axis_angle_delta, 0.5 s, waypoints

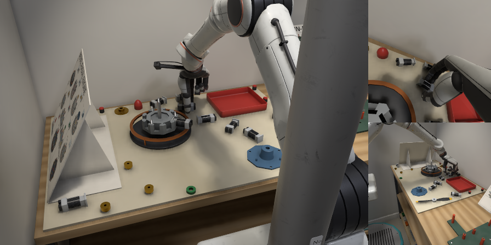R 822 -1 35, 0 0 -100, 95 -32 0, 39, tips 21 36 177, 33 96 178, 9 96 178, -14 57 94, -30 55 85. Base. Camera -245 325 628, 82 -24 -52, -29 -96 -2

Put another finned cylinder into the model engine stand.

position: 0.0 0.0 0.0; rotation: -0.10 -0.98 0.15 0.1; gripper: 3.0; thumb: 0.0 0.2 0.0; index: 0.0 -0.1 0.0; middle: 0.0 -0.1 0.0; ring: 0.0 0.0 0.0; little: 0.0 0.0 0.0
base: 0.0 0.0 0.0
